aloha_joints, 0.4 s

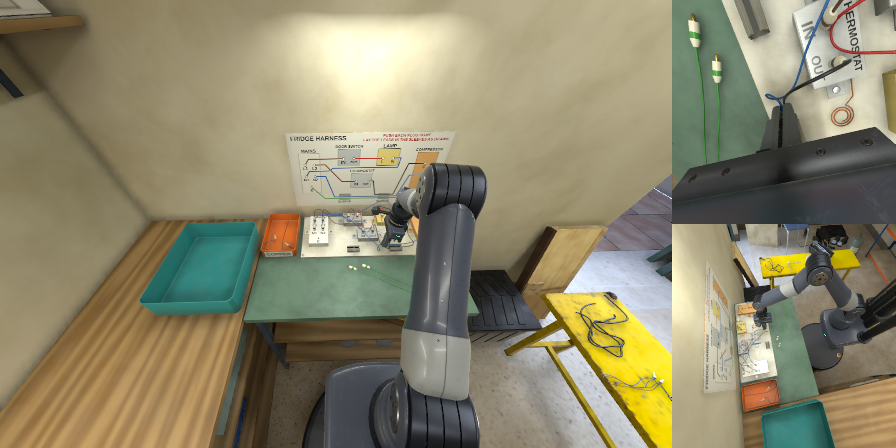R joints 9 55 71 14 57 -106, 592 -39 51, 0 20 -98, 100 -1 0, 2. Torso joints 480. Base. Head 0 45. Camera 23 153 728, 71 0 -71, 0 -100 0
[0.156, 0.957, 1.231, 0.236, 0.997, -1.844, 0.02, 0.480, 0.000, 0.000, 0.000, 0.000, 0.786]

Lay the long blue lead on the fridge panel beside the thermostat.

[0.189, 1.012, 1.222, 0.336, 0.980, -1.930, 0.03, 0.480, 0.000, 0.000, 0.000, -0.003, 0.786]
